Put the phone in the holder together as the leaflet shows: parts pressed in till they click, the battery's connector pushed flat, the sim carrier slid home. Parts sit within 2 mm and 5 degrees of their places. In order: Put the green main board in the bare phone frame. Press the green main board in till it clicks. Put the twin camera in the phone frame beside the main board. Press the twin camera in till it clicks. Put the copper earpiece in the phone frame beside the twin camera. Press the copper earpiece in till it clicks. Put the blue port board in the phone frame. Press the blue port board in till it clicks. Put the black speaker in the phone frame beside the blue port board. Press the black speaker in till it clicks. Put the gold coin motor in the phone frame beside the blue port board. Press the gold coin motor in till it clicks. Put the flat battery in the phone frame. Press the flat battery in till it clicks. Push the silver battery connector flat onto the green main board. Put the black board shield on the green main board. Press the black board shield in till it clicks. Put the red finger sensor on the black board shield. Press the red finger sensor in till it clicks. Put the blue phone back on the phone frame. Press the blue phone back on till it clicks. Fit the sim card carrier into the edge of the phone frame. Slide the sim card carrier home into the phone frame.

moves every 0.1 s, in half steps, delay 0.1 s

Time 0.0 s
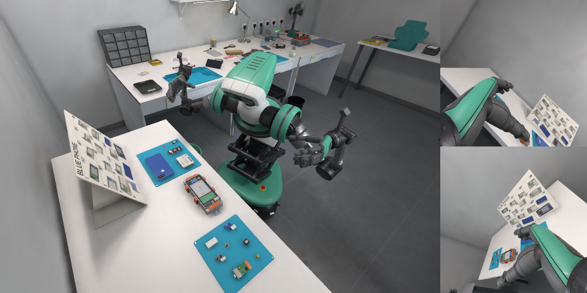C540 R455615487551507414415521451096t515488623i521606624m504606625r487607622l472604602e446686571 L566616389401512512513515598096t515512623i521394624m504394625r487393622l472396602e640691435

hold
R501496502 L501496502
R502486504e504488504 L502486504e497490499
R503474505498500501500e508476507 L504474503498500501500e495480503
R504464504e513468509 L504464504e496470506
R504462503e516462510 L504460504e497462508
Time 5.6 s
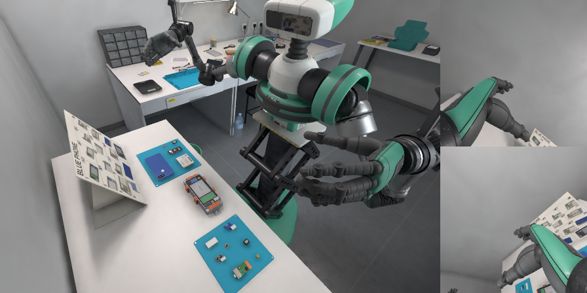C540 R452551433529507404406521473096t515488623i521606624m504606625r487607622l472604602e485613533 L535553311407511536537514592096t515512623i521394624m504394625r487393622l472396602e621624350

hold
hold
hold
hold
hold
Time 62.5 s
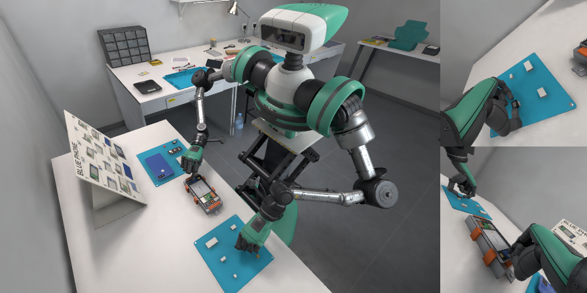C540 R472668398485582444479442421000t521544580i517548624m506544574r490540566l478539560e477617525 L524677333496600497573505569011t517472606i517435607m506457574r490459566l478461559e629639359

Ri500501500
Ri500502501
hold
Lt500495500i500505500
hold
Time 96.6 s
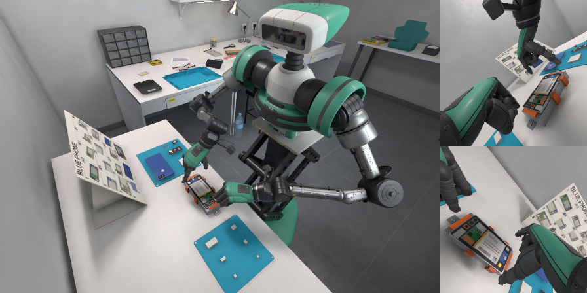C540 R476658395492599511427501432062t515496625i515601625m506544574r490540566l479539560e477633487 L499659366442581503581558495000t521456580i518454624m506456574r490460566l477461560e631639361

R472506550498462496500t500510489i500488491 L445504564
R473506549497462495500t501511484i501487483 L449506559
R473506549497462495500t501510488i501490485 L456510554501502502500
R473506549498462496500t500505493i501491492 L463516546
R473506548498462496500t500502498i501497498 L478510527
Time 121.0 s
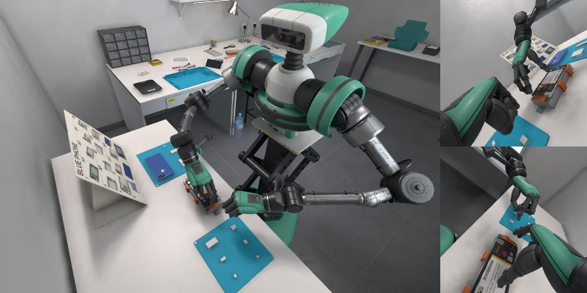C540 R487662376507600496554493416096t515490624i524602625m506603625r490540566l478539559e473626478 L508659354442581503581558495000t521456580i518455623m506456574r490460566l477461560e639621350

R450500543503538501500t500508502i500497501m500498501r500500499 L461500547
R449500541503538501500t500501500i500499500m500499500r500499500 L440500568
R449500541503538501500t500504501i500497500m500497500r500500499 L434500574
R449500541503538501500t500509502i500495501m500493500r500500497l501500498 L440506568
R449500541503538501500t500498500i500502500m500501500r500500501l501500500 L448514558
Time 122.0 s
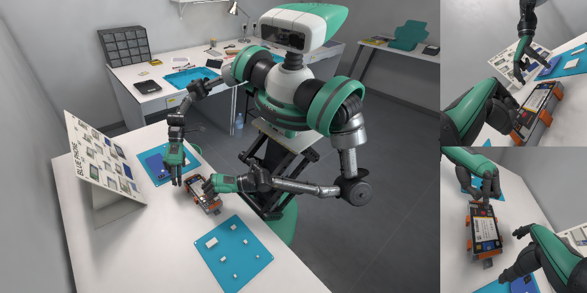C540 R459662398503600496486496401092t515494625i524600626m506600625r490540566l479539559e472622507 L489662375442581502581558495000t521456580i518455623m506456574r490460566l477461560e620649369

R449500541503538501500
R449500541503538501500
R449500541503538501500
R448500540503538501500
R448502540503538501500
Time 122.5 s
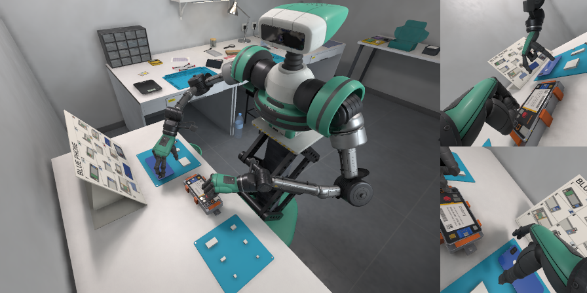C540 R445662410502600497452498412092t515493624i524600626m506600625r490540566l479539559e473620515 L489662375442581502581558495000t521456580i518455623m506456574r490460566l477461560e620649369

R449502541503538501500
R449502541503538501500
R449502541503538501500
R449504541503538501500
R462504531501530502500
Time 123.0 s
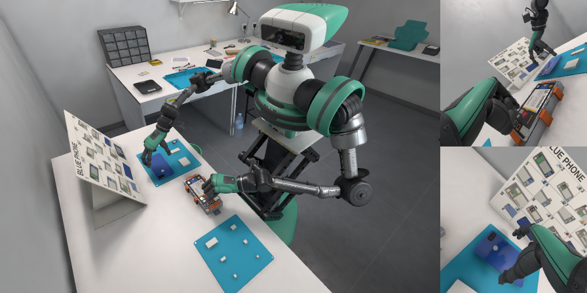C540 R430663422501600498422500437092t515493624i524600626m506600625r490540566l479539559e475618520 L489662375442581502581558495000t521456580i518455623m506456574r490460566l477461560e620649369

R480500514501514502500
hold
hold
hold
R502500499
hold
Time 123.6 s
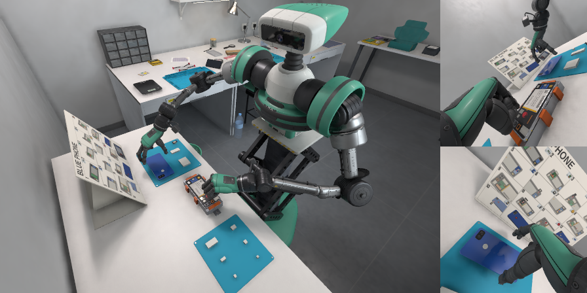C540 R427663424500600499418499442092t515493624i524600626m506600625r490540566l479539559e475618520 L489662375442581502581558495000t521456580i518455623m506456574r490460566l477461560e620649369

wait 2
L500518500500502500500
L499536498
L499540498
L500536500
L500534500
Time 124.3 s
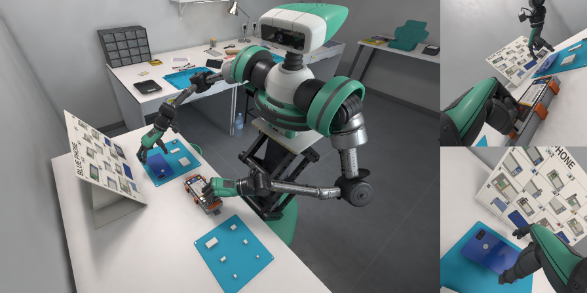C540 R427663424500600499418499442092t515493624i524600626m506600625r490540566l479539559e475618520 L489667375442581503581558494000t521456580i518455623m506456574r490460566l477461560e621649369

R500502500 L503542501499500498500
R500516500 L502542499i499499500
R501530497 L499538498i499499500
R500538496500498500500 L497516499i500499500
R500536496e503502501 L497492499
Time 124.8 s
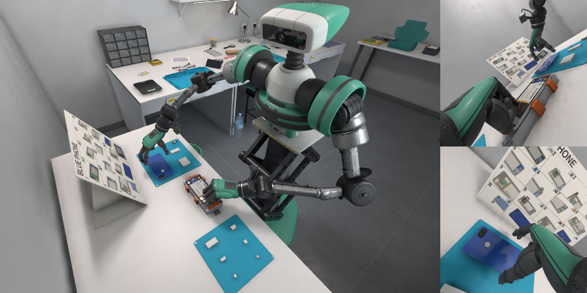C540 R429666424500600499418499442092t515493624i524600626m506600625r490540566l479539559e475619520 L490668375439579503579561494000t521456580i517452625m506456574r490460566l477461560e622648369

R499530498 L496470500e494504505
R500522500 L498454501e493504504
R503516501 L501464502i500499500
R503508501
Li500499500
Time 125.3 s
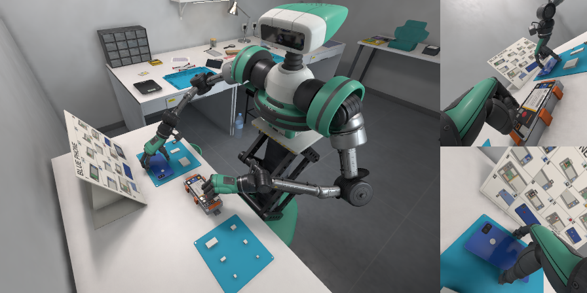C540 R428673424500600499419499442092t515493624i524600626m506600625r490540566l479539559e476620520 L489662375442581503581558494000t521456580i518454624m506456574r490460566l477461560e620649369

Li500499500
Rt500503500i500498500m500497500
Rt500505500i500496500m500495500 Li500499500
Rm500495500
Rt500504500i500497500m500495500 Li499497501
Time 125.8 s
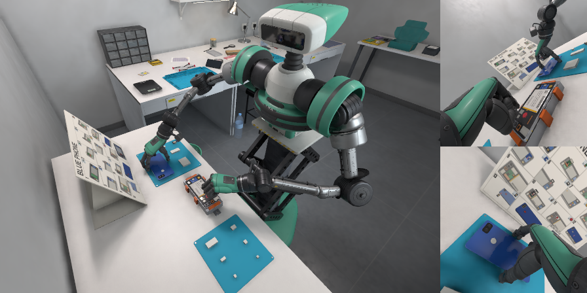C540 R429674424500600499419499442086t515496625i523598626m506597625r490540566l479539559e476621520 L489662375442581503581558494000t521456580i518455624m506456574r490460566l477461560e620649369

Rt500504500i500497500m500495500
Rt500504500i500497500m500495500 Li500498501
Rt500504500i500497500m500495500 Li500498501
Rt500499500i500497500m500501500
Ri500497500m500501500
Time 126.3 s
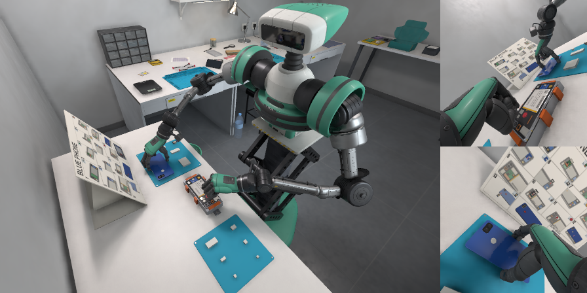C540 R429674424500600499419499442077t515501624i523593626m506591625r490540566l479539559e476621520 L489662375442581503581558494000t521456580i518453624m506456574r490460566l477461560e620649369

Rt500502500i500502500m500499500
Rt500509501i500501500m500496500r500500499
Rt500514500i500496500m500494499r500500497l500500498 L500498500
Rt500516500i500493500m500492499
Rt500514500m500491499r500500497l501500497
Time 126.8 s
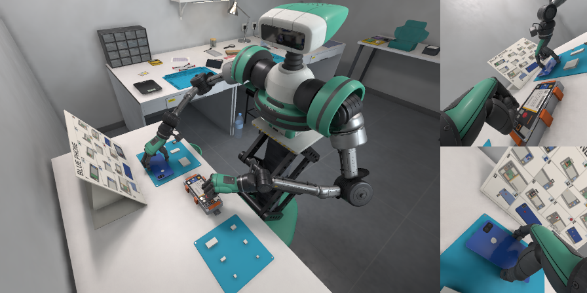C540 R429674424500600499419499442075t515502625i524592626m506592625r490540565l479539559e476621520 L489662375442581503581558494000t521456580i518453624m506456574r490460566l477461560e620649369

Rt500515500i500493500m500490499r500500497
Rr500500497l501501498
Rm500491500r500500497l500500498
hold
Rt501515500r500500497l500500498
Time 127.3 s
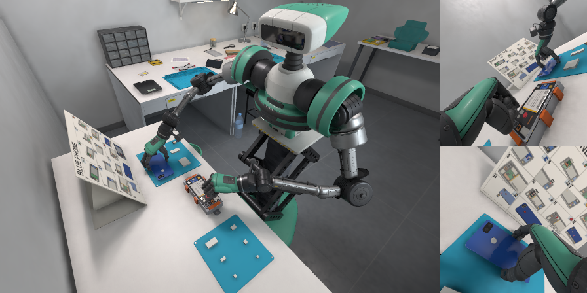C540 R429674424500600499419499442074t515503624i524592625m506591625r490540560l479540554e476621520 L489661375442581503581558494000t521456580i518453624m506456574r490460566l477461560e620649369

R500498500 L506500495
R500492500 L531496469
R500480500r500501499l500501499 L559492439
R504458498 L572490425
R512440492 L569488432
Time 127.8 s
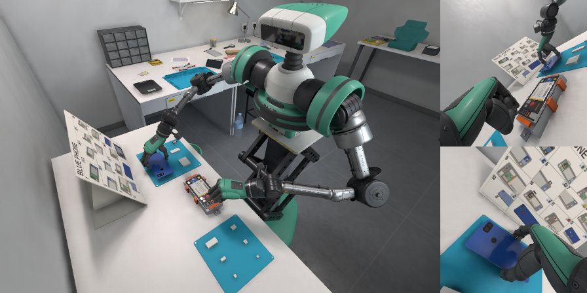C540 R429669424500600499419499442074t515502624i524591625m506591625r491540558l479541552e475619520 L500660365442581503581559494000t521456580i518453624m506456574r490460566l477461560e632637359

R537450472r499501499l500501499 L542492459
R566472453 L512496485
R580488441 L501500497
R583494438r500502499
R587498438
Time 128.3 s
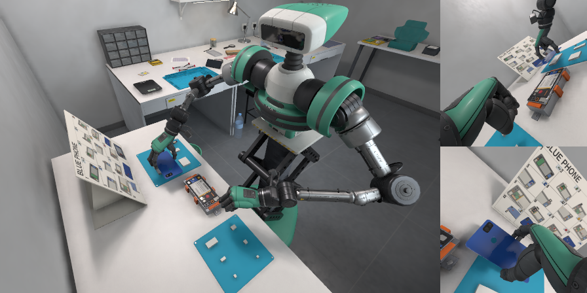C540 R443662413500600499419499441074t515502624i524591625m506591625r490541557l478542551e474622515 L505659359442581503581558494000t521456580i518453624m506456574r490460566l477461560e637628354

R587498438499500498500e501528439
R586498439e502526434
R586496439e508526427
R586498439e512528422
R584500440e517524422
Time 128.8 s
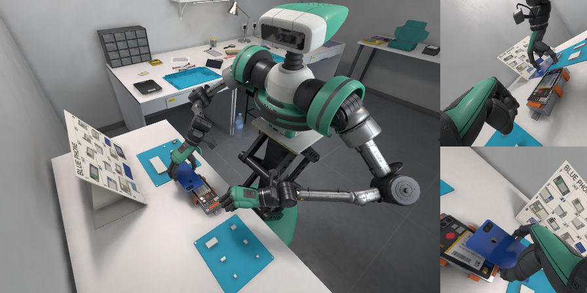C540 R466662397500600499419500442074t515502624i524591625m506591625r490543556l478542551e475630498 L505659359442581503581558494000t521456580i518453624m506456574r490460566l477461560e637628354

R573512450e518522435 L500500500
R556520460e520518452
R532518479e513512473
hold
hold
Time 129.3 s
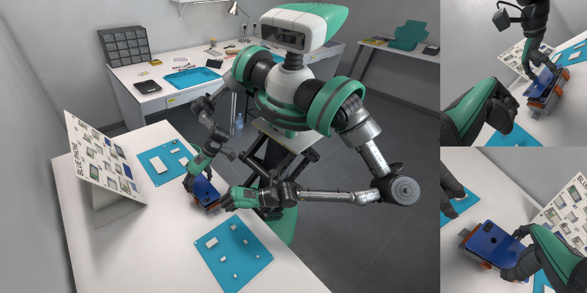C540 R481665386500600499419500441074t516502624i524591625m506591625r490543556l478542551e480635483 L505659359442581503581558494000t521456580i518453624m506456574r490460566l477461560e637629354

R498498501
hold
hold
R500500500502502499500
hold
R500498500500500500500
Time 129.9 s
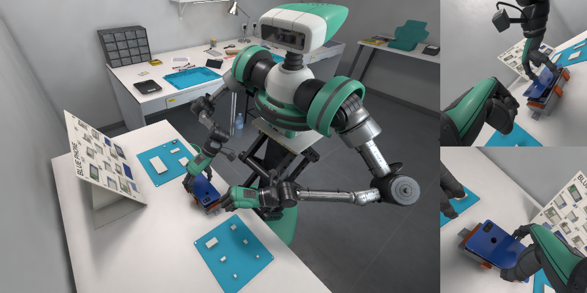C540 R481665386501600500419500442074t516502624i524591625m506591625r490543556l478542551e480635482 L505659359442581503581558494000t521456580i518453624m506456574r490460566l477461560e637629354

hold
R500500500
R500508500
R503514501503498501500
R503516501504498503500
R502514499504498503500
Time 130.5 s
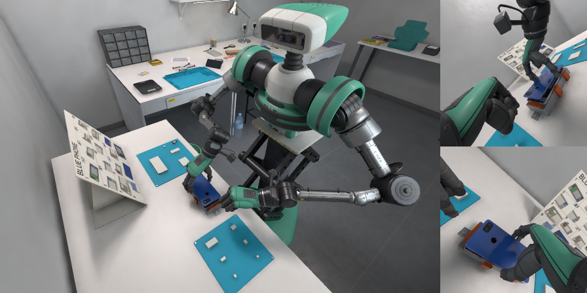C540 R481666386501600500419501441074t516502624i524591625m506591625r490543556l478542551e480636483 L505659359442581503581558494000t521456580i518453624m506456574r490460566l477461560e637629354

R502512499
R502508499t501511501i499495501m500493500
R500504500t500504500i500498500m500498500
R500502500t500499500i500501500m500501500
Rt500499500
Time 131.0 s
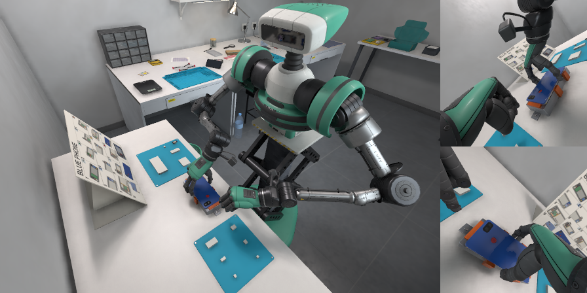C540 R481669386499600502420501441075t516502624i524592625m506591625r490543556l478542551e481636482 L505659359442581503581558494000t521456580i518453624m506456574r490460566l477461560e637629354

Rt500499500i500502500m500502500
Rt500498500i500503500m500503500
Rt500496500i500505500m500505500r500499501l500499501
Rr500497503l500499504
Rm500502500r500498506l500499503
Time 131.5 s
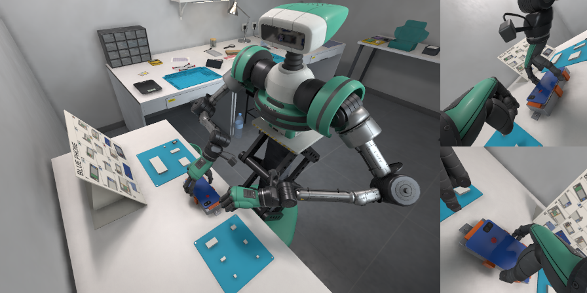C540 R481670386499600502420501441083t516498624i524596625m506596625r490542556l478541551e481636482 L505659359442581503581558494000t521456580i518453624m506456574r490460566l477461560e637629354

Rr500500505l501499505
Ri500499500r500500503l501499504
Rr500500502l501499504
Rr500500502l500500502
Rr500500502
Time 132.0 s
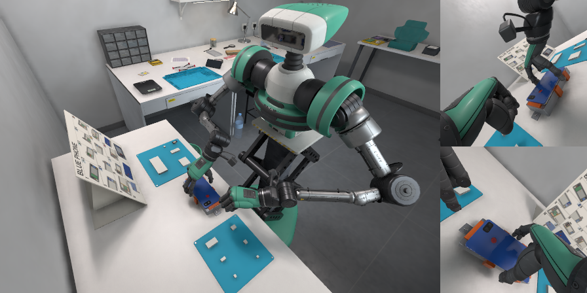C540 R481670386499600502420501441087t516496624i524597625m506598625r490540563l479539558e481636482 L505659359442581503581558494000t521456580i518453624m506456574r490460566l477461560e637629354

Rr500500502l500500501
Rr500500502
hold
R500492500
R500462500
R500436500
R501450502
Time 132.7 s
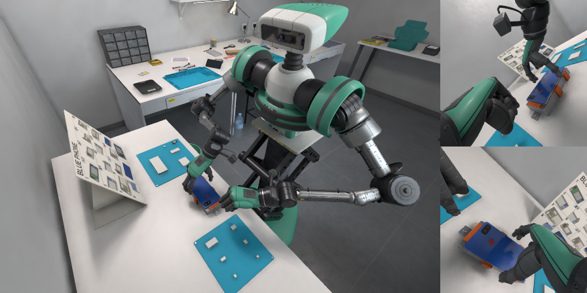C540 R481664386499600501420500441087t516496624i524597625m506598625r490540566l479539560e480636482 L505659359442581503581558494000t521456580i518453624m506456574r490460566l477461560e637629354

hold
hold
hold
Ri499501500m500499500
Rt499498500i497503500m499486498
R500498500t500495500i495506500m498460483
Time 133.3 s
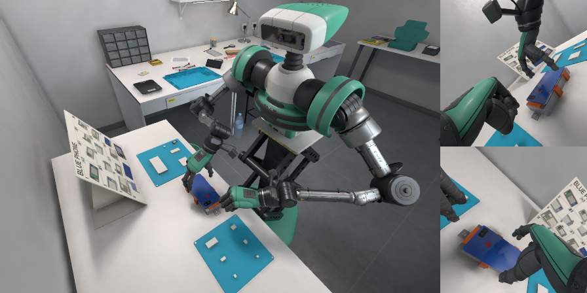C540 R481660386499600502420501441087t515496624i523598625m506596625r490540566l479539560e479634480 L505659359442581503581558494000t521456580i518453624m506456574r490460566l477461560e637629354

Rt500493499i494506499m499454464
Rt500495499i494504499m501467454
R500500500t500497499
hold
hold
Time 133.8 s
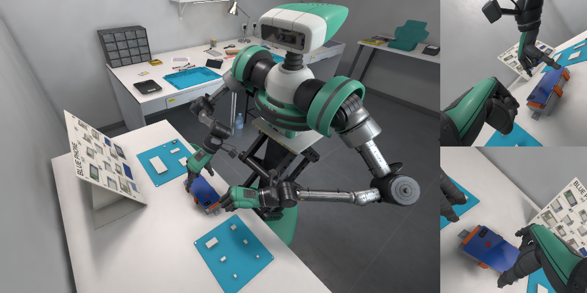C540 R481660386499600502420501441071t515488623i515604624m506544576r490540566l479539560e479634480 L505659359442581503581558494000t521456580i518453624m506456574r490460566l477461560e637629354

hold
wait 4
R488500524497484499500t500509501i500496501e486488543 L471500535
R474502551497470499500t500515501i500490501 L443500569
R468502565499466498500t500514499i500489500 L429498585498498501500
R470502565499464498500t500511493i500492498 L431500584
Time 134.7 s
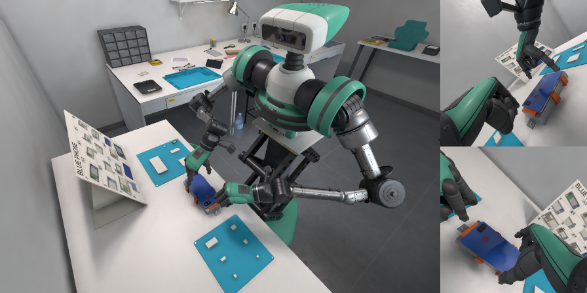C540 R479660391499600501426500432059t515497624i515598626m506544575r490540566l479539560e477632489 L499660366442581503581558494000t521456580i518453624m506456574r490460566l477461560e631639361

R471504562499464498500t500512486i500491490 L439506574
R472504559499464498500t500511485i501488482 L452512556
R472504559499464498500t501510489i501490485 L474510533
R471502562498464496500t501512495i501491492
R471502562498466496500t501510499i501490499 L501500502
